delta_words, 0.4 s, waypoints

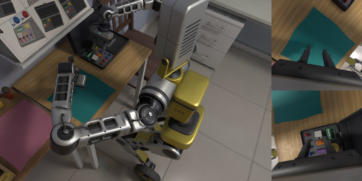R -127 868 830, -21 91 -36, -86 0 51, 44. L -204 871 581, 3 96 27, 99 0 -12, 40. Base. Camera 939, 8 83 55, 100 -9 0

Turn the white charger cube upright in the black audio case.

R left 10 down 2 near 1 tipnear 1 ccw 1 tipleft 1 L left 38 down 4 near 81 tipnear 6 cw 25 tipleft 2 B500500500
